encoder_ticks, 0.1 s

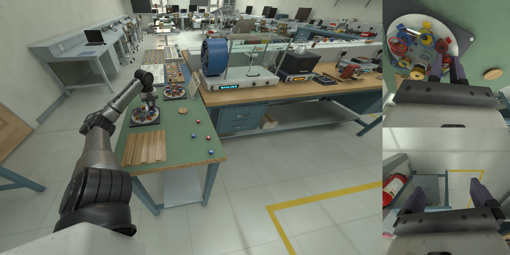R joints 10 112 3 107 115 -96 17, 363 -514 236, 0 0 -100, 0 100 0, 94. L joints -46 65 74 84 68 -112 -119, 193 775 57, 0 0 -100, 100 7 0, 20. Torso joints 222. Base. Head 69 45. Camera 189 76 511, 25 67 -70, 93 -36 0
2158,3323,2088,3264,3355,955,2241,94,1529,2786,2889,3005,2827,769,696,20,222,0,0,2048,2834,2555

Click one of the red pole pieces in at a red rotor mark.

2158,3323,2088,3264,3355,954,2241,94,1530,2783,2882,3006,2827,775,697,1,222,0,0,2048,2834,2555
